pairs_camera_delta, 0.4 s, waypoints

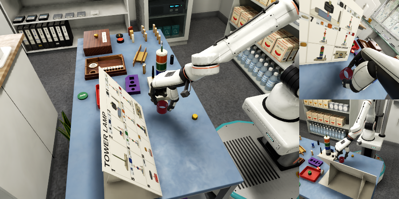R 56 21 875, -1 69 72, -86 -38 35, 27, tips 21 33 176, 22 99 178, 9 64 89, -14 61 80, -31 59 72. Base. Camera 710, -2 -70 -71

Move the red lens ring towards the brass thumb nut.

position x=+7 y=+25 z=+15 rotation rx=-0.1 ry=+1.7 rz=+0.6 grip=-15 thumb thumb_x=+1 thumb_y=+9 thumb_z=-2 index index_x=+1 index_y=-8 index_z=-2 middle middle_x=+0 middle_y=+0 middle_z=+0 ring ring_x=+0 ring_y=+0 ring_z=+0 little little_x=+1 little_y=+0 little_z=+0 | base forward=+0 left=+0 turn_left=+0.0
